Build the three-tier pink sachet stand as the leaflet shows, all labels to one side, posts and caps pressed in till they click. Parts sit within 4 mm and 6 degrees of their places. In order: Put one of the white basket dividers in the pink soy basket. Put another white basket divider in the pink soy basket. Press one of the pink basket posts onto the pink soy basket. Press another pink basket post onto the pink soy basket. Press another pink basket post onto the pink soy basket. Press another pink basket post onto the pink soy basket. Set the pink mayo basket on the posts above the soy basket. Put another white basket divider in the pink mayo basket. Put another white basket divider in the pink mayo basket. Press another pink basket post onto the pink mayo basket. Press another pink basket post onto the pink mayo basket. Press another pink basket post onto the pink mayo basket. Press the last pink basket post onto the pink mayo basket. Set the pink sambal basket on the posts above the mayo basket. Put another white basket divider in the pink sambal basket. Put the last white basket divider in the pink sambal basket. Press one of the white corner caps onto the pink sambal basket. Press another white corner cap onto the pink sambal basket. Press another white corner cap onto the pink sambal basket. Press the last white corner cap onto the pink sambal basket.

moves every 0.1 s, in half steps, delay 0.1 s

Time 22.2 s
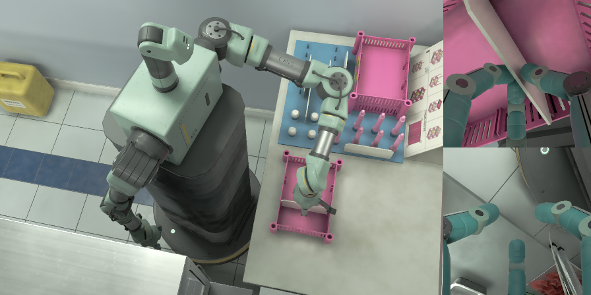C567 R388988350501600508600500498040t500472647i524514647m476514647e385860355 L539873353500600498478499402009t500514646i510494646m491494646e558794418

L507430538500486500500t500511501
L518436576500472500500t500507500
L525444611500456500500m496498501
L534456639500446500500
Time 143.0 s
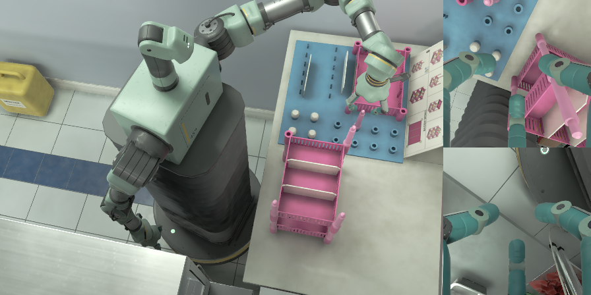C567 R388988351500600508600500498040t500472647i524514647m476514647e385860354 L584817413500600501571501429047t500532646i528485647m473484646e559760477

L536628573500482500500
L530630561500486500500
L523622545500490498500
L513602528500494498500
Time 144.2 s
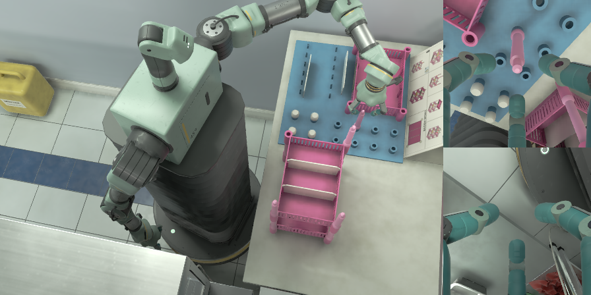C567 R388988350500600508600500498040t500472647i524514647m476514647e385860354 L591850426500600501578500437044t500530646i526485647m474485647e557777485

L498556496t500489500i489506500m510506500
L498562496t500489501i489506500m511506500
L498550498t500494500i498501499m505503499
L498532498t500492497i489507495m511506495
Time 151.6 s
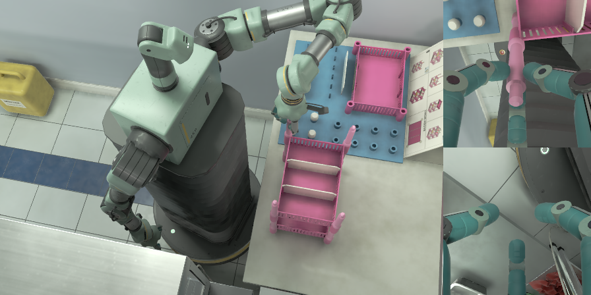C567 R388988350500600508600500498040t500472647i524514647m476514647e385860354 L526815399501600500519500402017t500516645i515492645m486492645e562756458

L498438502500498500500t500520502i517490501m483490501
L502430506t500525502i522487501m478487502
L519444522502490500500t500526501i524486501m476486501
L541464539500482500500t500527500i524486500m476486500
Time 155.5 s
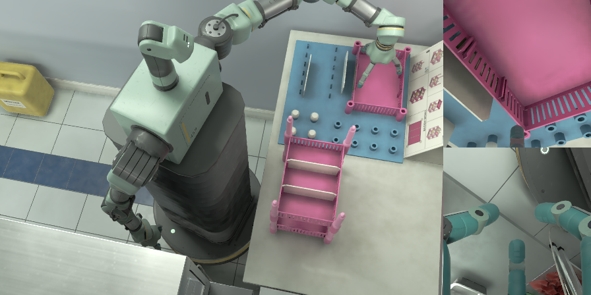C567 R388988351500600508600500498040t500472647i524514647m476514647e385860354 L609866473500600500598500479142t500586645i574457644m426457645e548783500

hold
L498518496
L500540494
L498558494
L498562498
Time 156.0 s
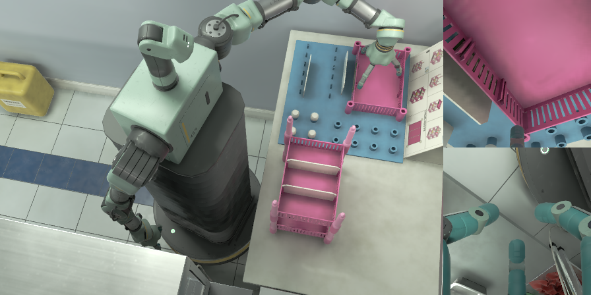C567 R388988351500600508600500498040t500472647i524514647m476514647e385860354 L609870472500600501598500479142t500586645i574457644m426457645e549786498

L498562500
L498554500
L496534500
L496514498
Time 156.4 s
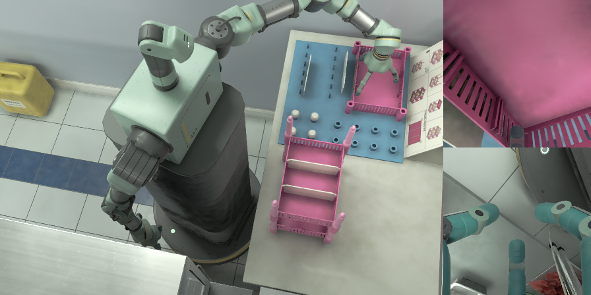C567 R388988351500600508600500498040t500472647i524514647m476514647e385860354 L609880472499600500598501479142t500586645i574457644m426457645e550791496

hold
hold
L498496500
Lt500503498i503498498m497498498
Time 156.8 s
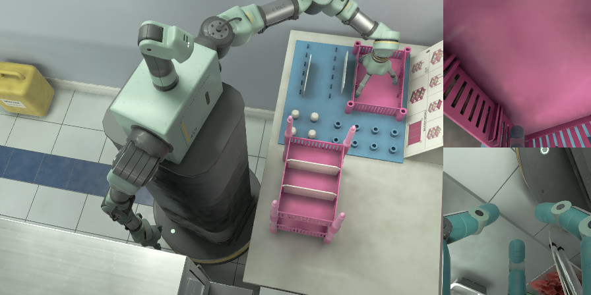C567 R388988351500600508600500498040t500472647i524514647m476514647e385860354 L609883472500600500598500479142t500586645i574457644m426457645e550792495

Lt500512492i510494492m490494492
Lt500517488i515492489m485491489
hold
hold
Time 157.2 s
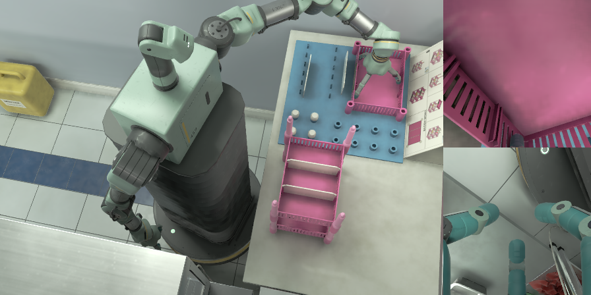C567 R388988351500600508600500498040t500472647i524514647m476514647e385860354 L609883472500600500598500479142t500600635i586452636m414451636e550792495

Lt500504497i504496496m496497496
Lt500504497i504495496m496496496
Lt500505496i504495495m496496495
Li505494495
Lt500507495m497495495
Lt500507495i505493495m497495496
Lt500508494i505493494
Lt500509494i505492494m496494495
Lt500509493
L496492498t500510493i505491493m495493495
L496472498
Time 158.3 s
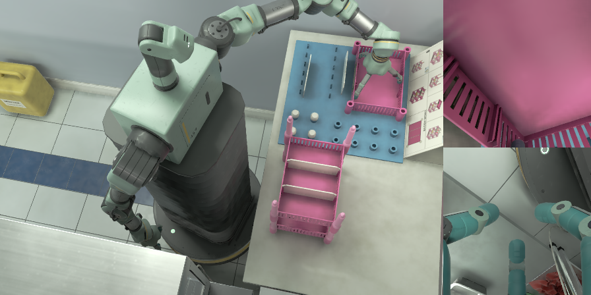C567 R388988351500600508600500498040t500472647i524514647m476514647e385860354 L609883472500600500598500479142t500599634i589451635m412450634e550792495

L496446498t500512492i505491492m495493494
L494408494t500513491i505491493m496493494
L486380490t500514490i505491493m496492494
L473360481
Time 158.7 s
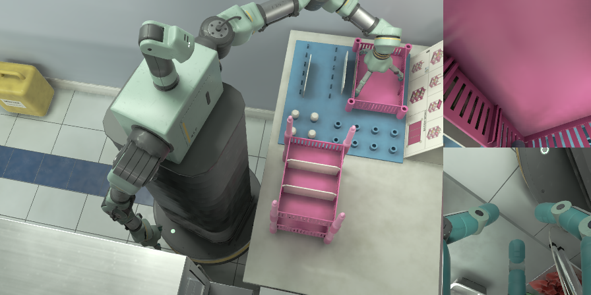C567 R388988351500600508600500498040t500472647i524514647m476514647e385860354 L609876472500600501598500479142t500599635i589450634m411450633e549788498

L459354471t500515488i506490492
L447356461t500516488m496491494
L439360454t500516487
L433366446t500517487i506489492
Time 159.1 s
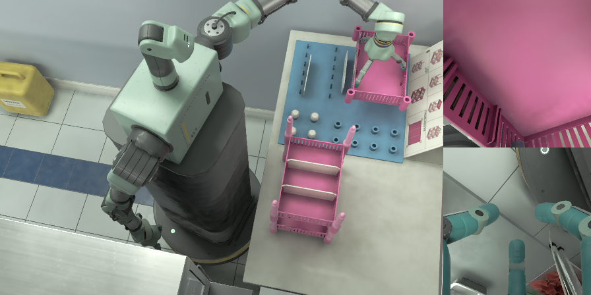C567 R388988351500600508600500498040t500472647i524514647m476514647e385860354 L603852468500600501598500479142t500599635i589450634m411450633e545778505

L428370440
L424374436i506489491m495490493e492454504
L422376432
L420382426t500516487i506488491
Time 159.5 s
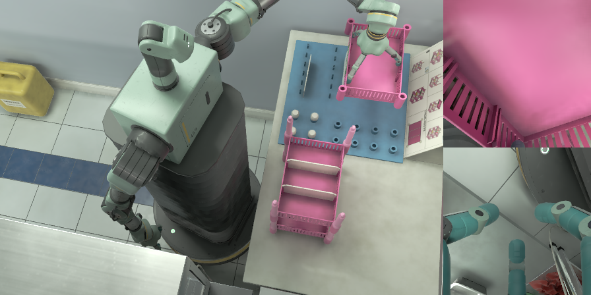C567 R388988350500600508600500498040t500472647i524514647m476514647e385860354 L590827457500600501598500479142t500598635i589450633m411450633e542768508

L418386420
L418392414t500516488
L416396408i506489491m496490493
L415404400
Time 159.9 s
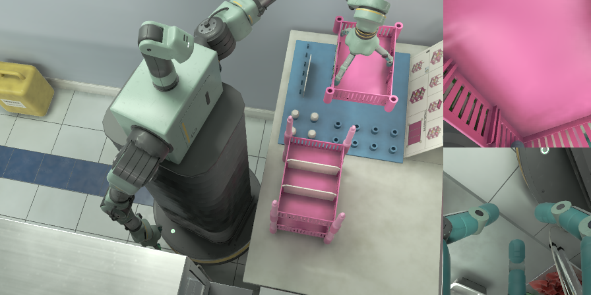C567 R388988351500600508600500498040t500472647i524514647m476514647e385860354 L576808443500600501598500479142t500597635i589448633m410449633e545761503

L415414394
L415428388
L415440382
L417456374
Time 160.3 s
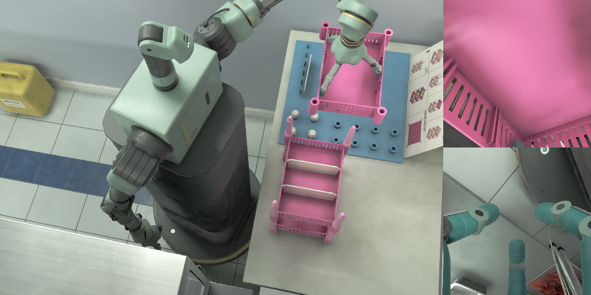C567 R388988351500600508600500498040t500472647i524514647m476514647e385860354 L562794425500600501598500479142t500597635i590448633m410449633e552752488

L418468368498502500500t500517488m496490492
L424482364
L428492362
L434502360
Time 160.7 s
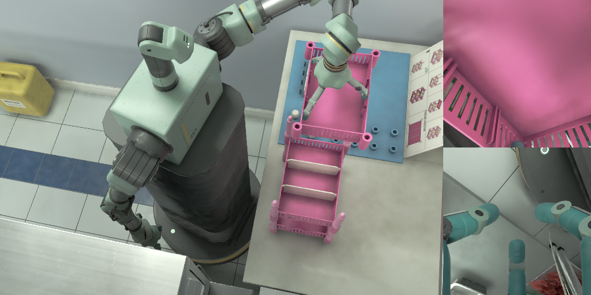C567 R388988350500600508600500498040t500472647i524514647m476514647e385860354 L550790405500600501598500479142t500597635i590449633m411449633e557748471

L440510358
L446518361m495490492
L453522369
L463522393t500516489
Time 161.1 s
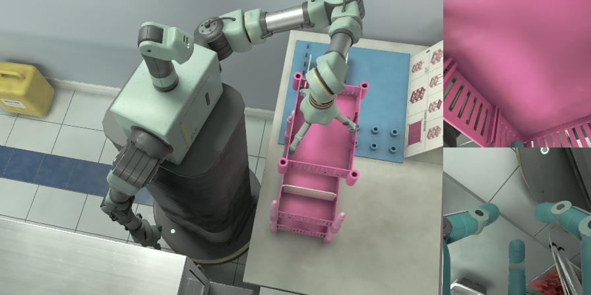C567 R388988350500600508600500498040t500472647i524514647m476514647e385860354 L539792377500600501598500479142t500597635i590449633m411448633e560748438

L476520421i505488491
L487512456
L494504482500500500500
hold
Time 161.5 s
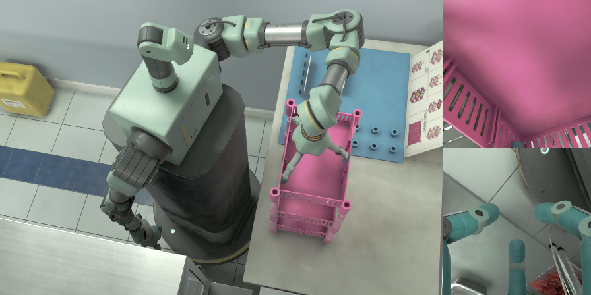C567 R388988350501600508600500498040t500472647i524514647m476514647e385860354 L535796363500600501598500479142t500597636i590448633m411448633e558749427

Lm494490492
hold
hold
hold
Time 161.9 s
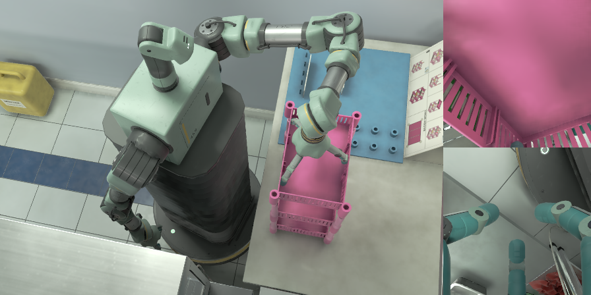C567 R388988350501600508600500498040t500472647i524514647m476514647e385860354 L535796363500600501598501478142t500596636i589447633m410448633e558749427

L502502504498502498500m495491492
L504508506496502496500
L504512508496502494500t500517487i505490492
L504514508i505491492
L502516506t500518487
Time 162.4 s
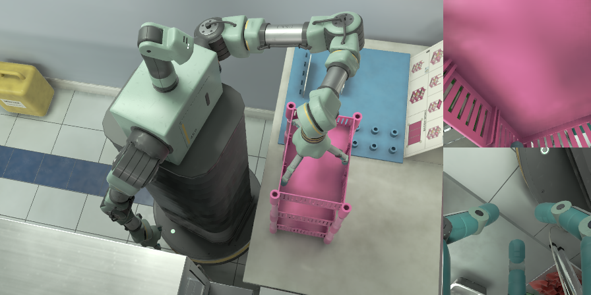C567 R388988350501600508600500498040t500472647i524514647m476514647e385860354 L536798363502600499597498477142t500596636i589447633m410448633e559751429

L500516502m495491493
L498516502i506491492
L498516502
L498518502m496490493
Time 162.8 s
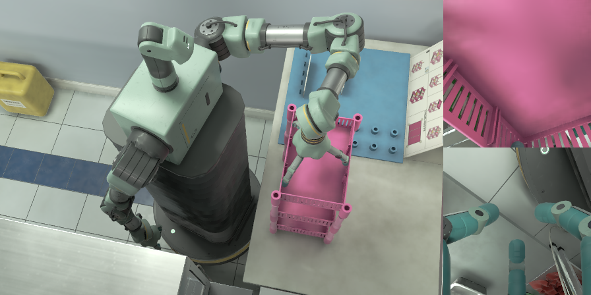C567 R388988350501600508600500498040t500472647i524514647m476514647e385860354 L536801364502600499597498477142t500597636i589448633m410449633e560753429

L498516502
L498510502
Li506491492
hold
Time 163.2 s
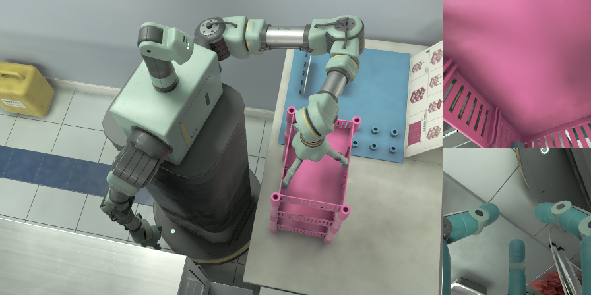C567 R388988350501600508600500498040t500472647i524514647m476514647e385860354 L536805363502600499597498477142t500597636i589448633m410448633e560755428

hold
Lt500499503i494502504m506501503
L498494504t500493507i490506508m510505507
Lt500490508m510506508
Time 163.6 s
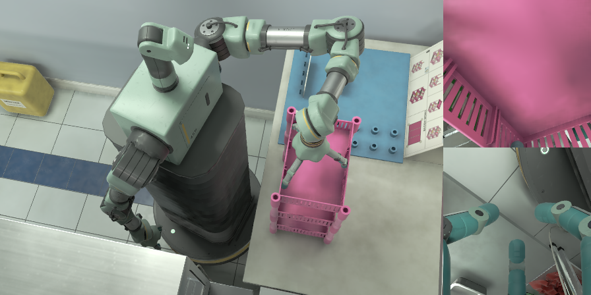C567 R388988350501600508600500498040t500472647i524514647m476514647e385860354 L536804363502600499597498477142t500595639i585449636m414450635e560755428

Lt500487508i492506507m510507508
L498496502t500489505i489507508m510506508
L498492502t500492502i489507506m510506506
L498474502t500494501i488507504m511506504
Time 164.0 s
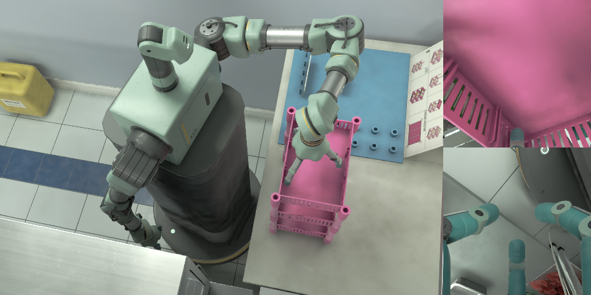C567 R388988350501600508600500498040t500472647i524514647m476514647e385860354 L536804364502600499597498477142t500581646i575456644m425456644e560755429

L498450502t500497500i490506501m511506501
L502426506t500498500i489506500m511506500
L508410514t500497500i490506500m510506500
L529412539t500491500i490506500m510506500
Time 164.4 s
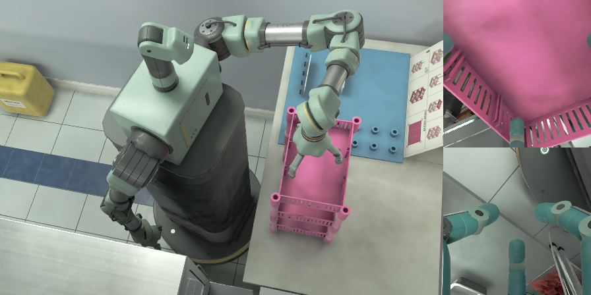C567 R388988350501600508600500498040t500472647i524514647m476514647e385860354 L537793364502600499597498477125t500576647i559466647m441466647e558747430

L550422569t500490500i489506500m511506500
L571444598500498500500t500491500i490506500m510506500
L581462618t500492500i490506500m510506500
L583482630t500492500i489506500m510506500
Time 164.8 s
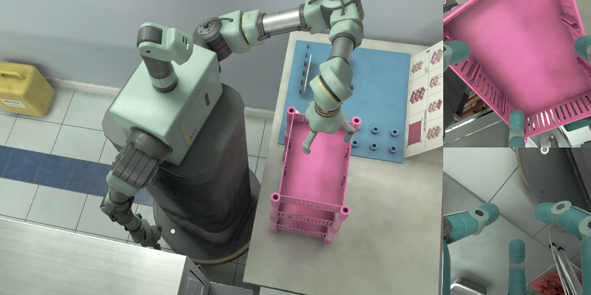C567 R388988350501600508600500498040t500472647i524514647m476514647e385860354 L545783376502600499597497478101t500565647i548472647m452472647e557741441

L582496634t500491500i490506500m510506500
L576512632502500502500t500491500i490506500m510506500
L570524632t500490500i490506500m510506500
L561542630t500490500i490506500m510506500
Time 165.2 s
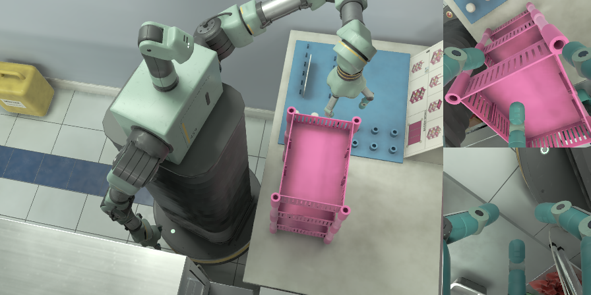C567 R388988351501600508600500498040t500472647i524514647m476514647e385860354 L562784402501600499598499478071t500552647i534480647m465480647e556743470

L555556629502498500500t500489500i490506500m510506500
L551570625t500488500i491505500m510506500
L545580621t500488500i495502500m504502500
L539590615t500487500i496502500m504502500
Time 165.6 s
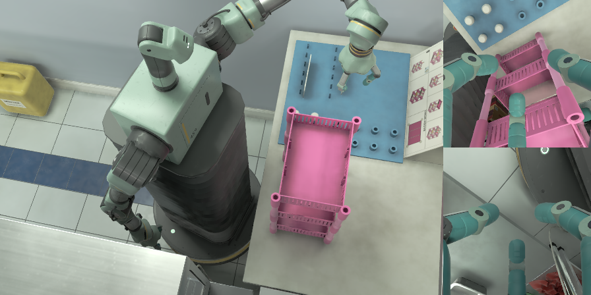C567 R388988351500600508600500498040t500472647i524514647m476514647e385860354 L572796424501600499598499479045t500537647i524486647m476486647e551752490

L533596611t500493500i499501500m501501500
L529600607502498500500t500487495i483510492m518511492
L527604605t500496500i499501500m501501500
L523608601t500492498i492505497m508505497
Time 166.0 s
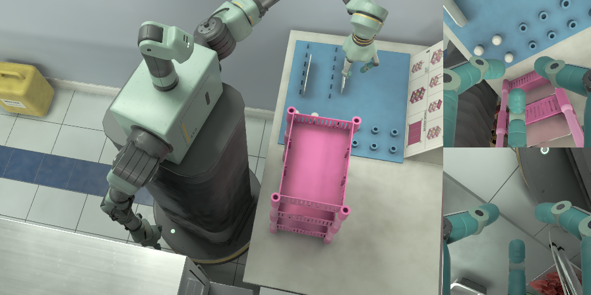C567 R388988351500600508600500498040t500472647i524514647m476514647e385860354 L578814443501600500598499480021t500524645i514492643m486492643e545763504

L521612599500500500500t500485494i486508492m515508492
L517614598t500501501i506497502m495496502
L515616596
L512618592i513492506
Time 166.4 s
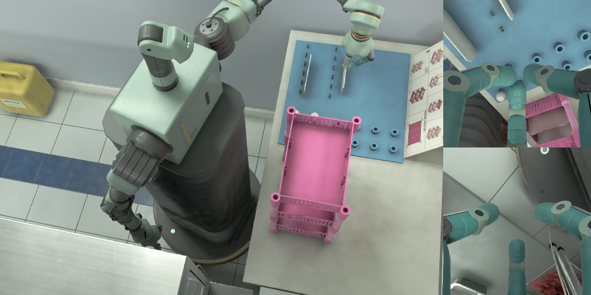C567 R388988351500600508600500498040t500472647i524514647m476514647e385860354 L581834461500600500598500480022t500521645i516491645m484491645e537772514

L510620590502498500500m494497502
L508618584
L504612576t500501500
L502594560
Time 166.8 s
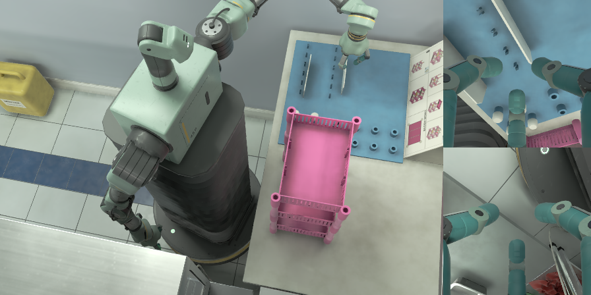C567 R388988351500600508600500498040t500472647i524514647m476514647e385860354 L584856476499600501598501480033t500525647i521488647m479488647e532778519

L501572542
L499542522
L498518508
hold
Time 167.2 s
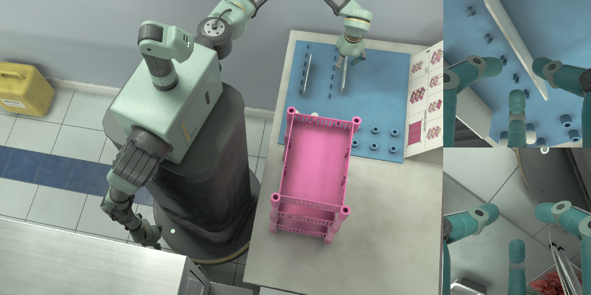C567 R388988351500600508600500498040t500472647i524514647m476514647e385860354 L584866481500600501598500480033t500525646i521487647m479488647e531780519

hold
L498496500
L498498500t500496500i496502500m503502500
L498512498t500495500i496503500m504502500
L500526496498502500500t500495500i495503500m504503500
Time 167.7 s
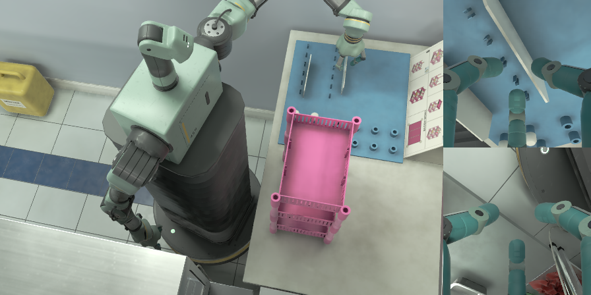C567 R388988350500600508600500498040t500472647i524514647m476514647e385860354 L584866481500600501598500481028t500522646i519489647m481489647e532780519

L500538496t500495500i495503500m504503500
L500542498t500495500i495503500m504502500
L496536498t500495500i495503500m505502500
L496524498t500495500i495503500m505502500
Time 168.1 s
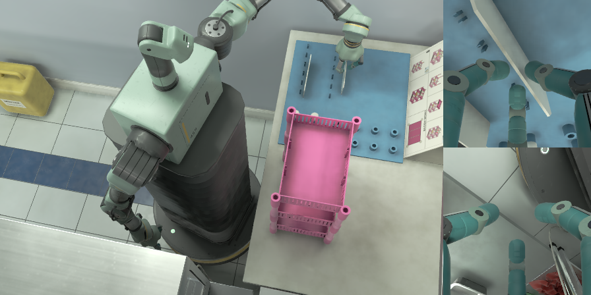C567 R388988351500600508600500498040t500472647i524514647m476514647e385860354 L584874481499600500598501480016t500516646i513492647m486492647e534782517

Lt500495500i495503500m505503500
Lt500495500i495503500m505503500
L498498500t500495500i495503500m505503500
Lt500501500i494504499m505503500
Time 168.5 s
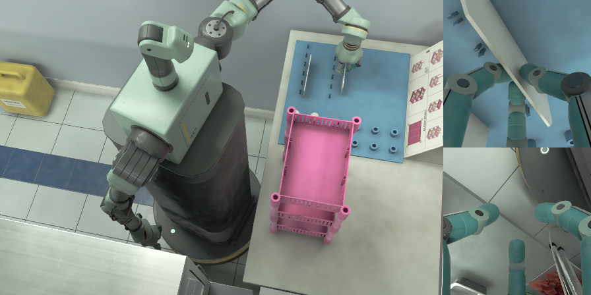C567 R388988351500600508600500498040t500472647i524514647m476514647e385860354 L584875481500600500598500480006t500511647i509494648m490494647e534782516

Lt500497498i496503497m503502498
Lt500493496i493505494m506505495
Lt500489494i490507492m511507492
L496492500t500489495i489507493
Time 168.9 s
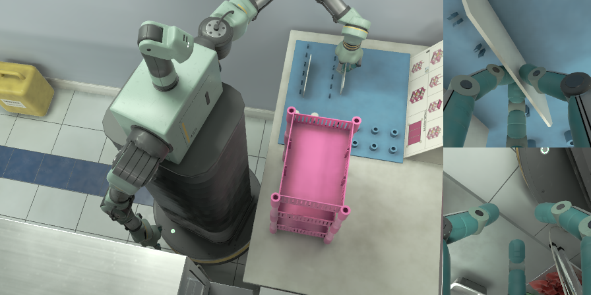C567 R388988351500600508600500498040t500472647i524514647m476514647e385860354 L584876481500600500598500480001t500511646i506496646m493495646e534782516

L496472500
L498446498
L500412490500502498500i490508493
L501384480500506498500
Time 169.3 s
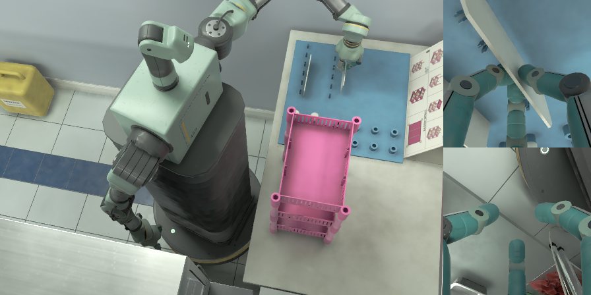C567 R388988351500600508600500498040t500472647i524514647m476514647e385860354 L584868481500600500598500479001t500510646i506495646m494495646e532780518

L503366464500510500500t500491495i489508492m510507493e496470506
L505360448502514500500e512470490
L506360432502520502500e527468475
Re496500504 L508364422502524500500e537464467
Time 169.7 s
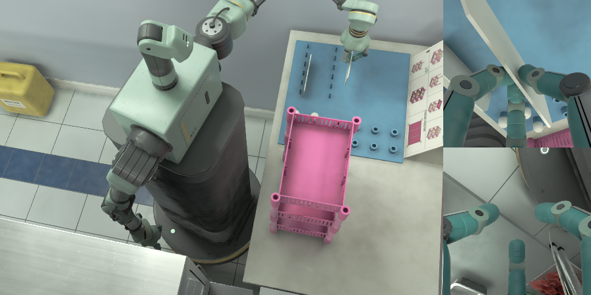C567 R388988351501600508600500498040t500472647i524514647m476514647e386860354 L586845473501600500596500472000t500510646i506495646m494495646e533775518

L508368414502526500500
L506372410502526500500
L502376406502528500500
L499378402502530500500
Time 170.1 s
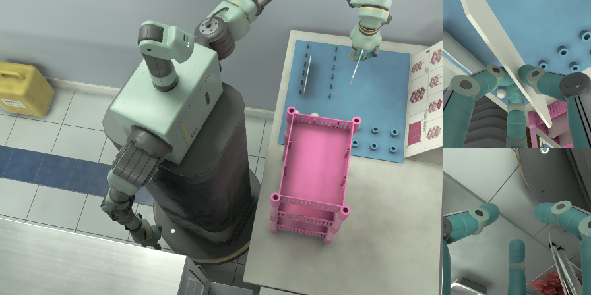C567 R388988350500600508600500498040t500472647i524514647m476514647e385860354 L587823457501600501590500457000t500510646i506495646m494495646e541768510

L495382396502532500500
L493384394502534500500
L489388390502536500500
L485390388500536500500
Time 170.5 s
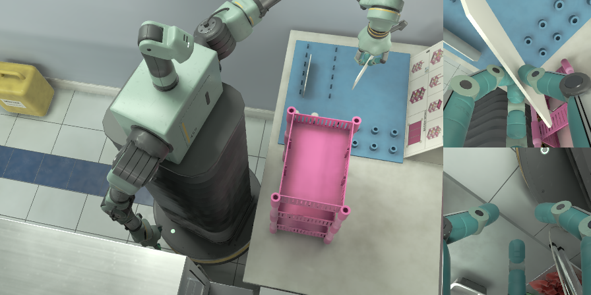C567 R388988351500600508600500498040t500472647i524514647m476514647e385860354 L587803439501600502579500439000t500510646i506495646m494495646e549756496

L477396385500538500500
L473400383500538498500
L467406381502540498500
L461412377502542498500
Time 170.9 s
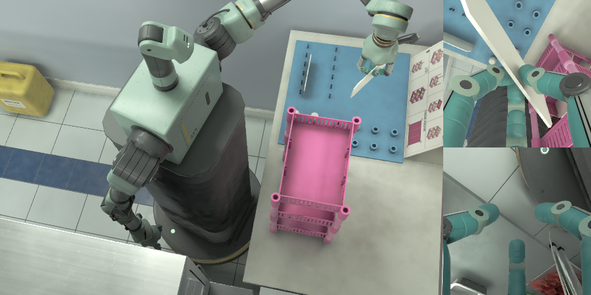C567 R388988350500600508600500498040t500472647i524514647m476514647e385860354 L583786419502600502563500423000t500510646i506495646m494495646e553744479

L453424373502544498500
L445436369500548498500
L434452368500548498500
L427464370500550498500
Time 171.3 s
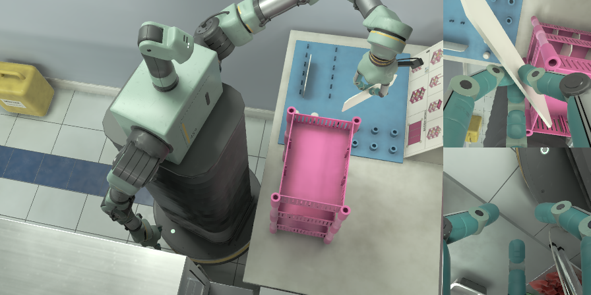C567 R388988350500600508600500498040t500472647i524514647m476514647e385860354 L575774396504600502539501408000t500510646i506495646m494495646e554733460

L417478372500550498500
L411490376500550498500
L403504381500548498500
L401512385500548498500
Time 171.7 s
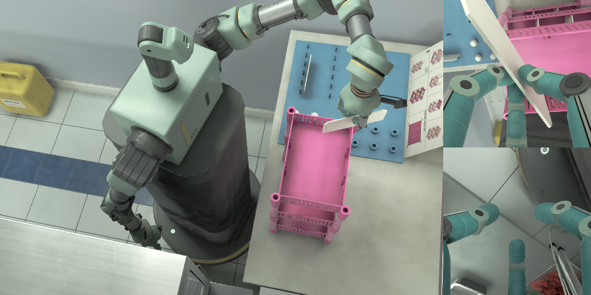C567 R388988350500600508600500498040t500472647i524514647m476514647e385860354 L560772374506600502510501401000t500510646i506495646m494495646e552729441

L397520395498546500500
L401526405498542500500
L416526426498534500500
L437522448498524500500
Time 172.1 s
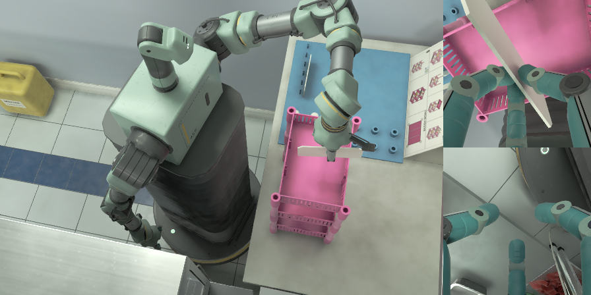C567 R388988350501600508600500498040t500472647i524514647m476514647e385860354 L545776358506600500486501401000t500510646i506496646m494495646e550730428

L463512473498514500500
hold
L494500500
hold
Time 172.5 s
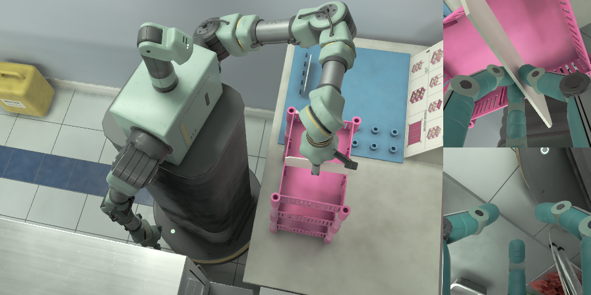C567 R388988350501600508600500498040t500472647i524514647m476514647e385860354 L538778352506600499478500402000t500510646i506495646m494495646e548731421

hold
L500498504
hold
L500502506498500498500
L498506506494500498500
L498510506492500498500
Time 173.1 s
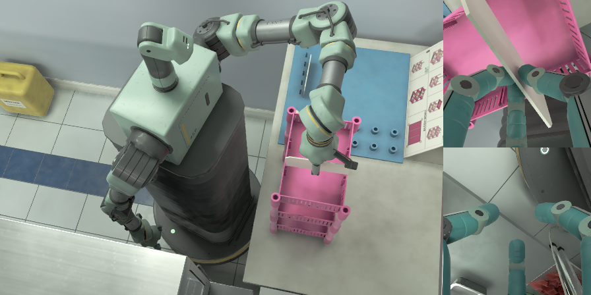C567 R388988350501600508600500498040t500472647i524514647m476514647e385860354 L539779352507600498478500402000t500510646i506495646m494495646e549732421

L500512506
L500512504
L498512504
L496510502
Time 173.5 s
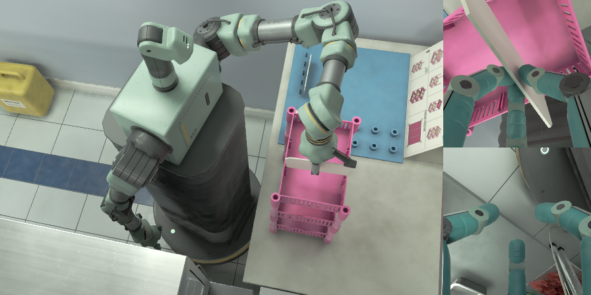C567 R388988350501600508600500498040t500472647i524514647m476514647e385860354 L539781353507600495478497402000t500510646i506495646m494495646e551734423

L496506502
L494504504
L492504504
L494508504500500502500
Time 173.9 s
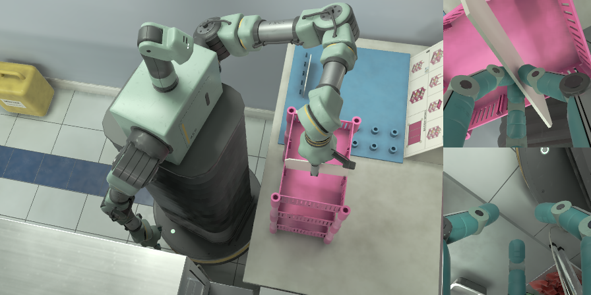C567 R388988350501600508600500498040t500472647i524514647m476514647e385860354 L538783353507600495478497402000t500510646i506495646m494495646e551735423

L496510504
L500512504500500504500
L500512502500500504500i490507493
L502512502502500506500
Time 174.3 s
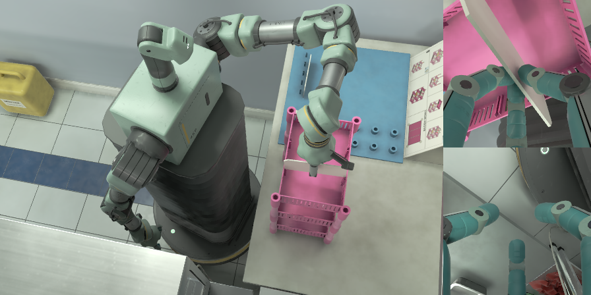C567 R388988350501600508600500498040t500472647i524514647m476514647e385860354 L538785353506600495478497402000t500510646i506496646m494495646e552737423

L502510502
L502510502502500504500
L502510502500500504500
L502512502500500506500
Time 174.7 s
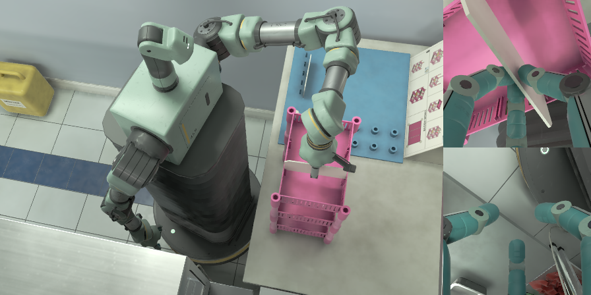C567 R388988350501600508600500498040t500472647i524514647m476514647e385860354 L538787353503600497478497402001t500510646i506495646m494495646e553739422

L502512502
L502512502
L500510502
L498512502500500500500
